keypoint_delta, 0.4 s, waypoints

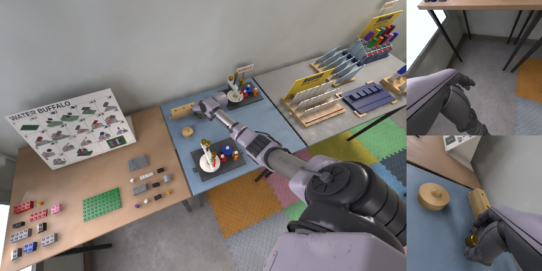R -19 796 593, 6 99 16, -92 0 38, 33, tips 15 23 124, 23 71 126, 5 71 125, -11 40 66, -27 38 60. L -108 804 -346, 54 84 2, 78 -49 -38, 96, tips 15 12 123, 26 -105 124, 5 -106 125, -16 -106 122, -40 -102 103. Base. Head -53 60. Camera 815, 0 87 50, 100 0 0

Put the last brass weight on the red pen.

R498500501491500504509500496t500504500i500495500m500496500r500501500l500501500 B500500500
